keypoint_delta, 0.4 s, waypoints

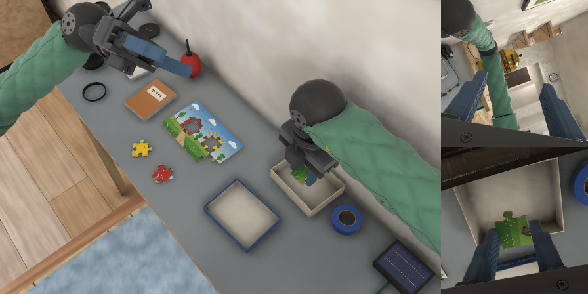R 125 758 425, 0 100 0, 60 0 -80, 35. L -101 484 469, 78 -17 -60, -43 -85 -31, 62. Base. Camera 830, -4 84 54, 100 5 0

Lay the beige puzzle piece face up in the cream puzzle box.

R500508499503501496498501503 L500499500 B500500500
